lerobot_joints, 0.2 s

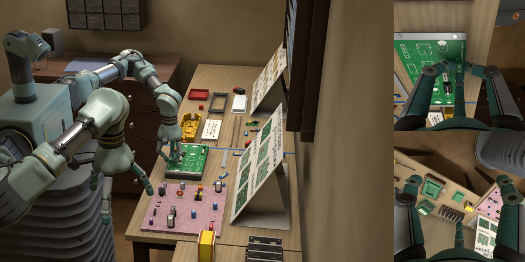R joints 119 60 -85 111 -123 146 88, 386 -319 318, 0 0 -100, 0 100 0, 142, tips 0 -82 147, 71 41 147, -71 41 147. L joints 99 71 -113 122 -120 88 -125, 383 349 40, 1 -5 -100, -87 -49 2, 11, tips 0 14 146, 12 -7 146, -11 -6 146. Torso joints 293. Base. Camera 708 -1236 984, -12 88 -46, 99 14 0
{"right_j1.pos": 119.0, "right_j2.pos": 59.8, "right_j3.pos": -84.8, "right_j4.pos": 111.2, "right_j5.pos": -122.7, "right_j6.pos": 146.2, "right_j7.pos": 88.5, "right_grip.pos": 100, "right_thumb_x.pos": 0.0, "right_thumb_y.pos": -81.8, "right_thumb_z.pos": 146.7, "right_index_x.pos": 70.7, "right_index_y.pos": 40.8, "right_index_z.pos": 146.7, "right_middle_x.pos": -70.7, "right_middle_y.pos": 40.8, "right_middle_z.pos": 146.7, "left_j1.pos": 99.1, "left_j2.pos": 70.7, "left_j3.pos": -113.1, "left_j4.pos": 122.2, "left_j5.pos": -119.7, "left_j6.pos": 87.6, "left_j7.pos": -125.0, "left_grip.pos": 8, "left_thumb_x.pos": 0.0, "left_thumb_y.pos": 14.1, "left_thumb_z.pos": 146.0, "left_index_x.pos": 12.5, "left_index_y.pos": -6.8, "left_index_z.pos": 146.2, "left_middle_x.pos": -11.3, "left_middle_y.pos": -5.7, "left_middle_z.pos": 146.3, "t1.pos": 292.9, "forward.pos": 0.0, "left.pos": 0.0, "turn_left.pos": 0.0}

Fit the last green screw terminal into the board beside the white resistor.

{"right_j1.pos": 119.0, "right_j2.pos": 59.8, "right_j3.pos": -84.8, "right_j4.pos": 111.2, "right_j5.pos": -122.7, "right_j6.pos": 146.2, "right_j7.pos": 88.5, "right_grip.pos": 100, "right_thumb_x.pos": 0.0, "right_thumb_y.pos": -81.8, "right_thumb_z.pos": 146.7, "right_index_x.pos": 70.7, "right_index_y.pos": 40.8, "right_index_z.pos": 146.8, "right_middle_x.pos": -70.7, "right_middle_y.pos": 40.8, "right_middle_z.pos": 146.8, "left_j1.pos": 98.5, "left_j2.pos": 70.5, "left_j3.pos": -113.2, "left_j4.pos": 122.0, "left_j5.pos": -119.9, "left_j6.pos": 87.0, "left_j7.pos": -124.7, "left_grip.pos": 0, "left_thumb_x.pos": 0.0, "left_thumb_y.pos": 10.9, "left_thumb_z.pos": 144.6, "left_index_x.pos": 9.5, "left_index_y.pos": -3.8, "left_index_z.pos": 144.4, "left_middle_x.pos": -9.9, "left_middle_y.pos": -4.0, "left_middle_z.pos": 145.3, "t1.pos": 292.9, "forward.pos": 0.1, "left.pos": -0.1, "turn_left.pos": 0.0}
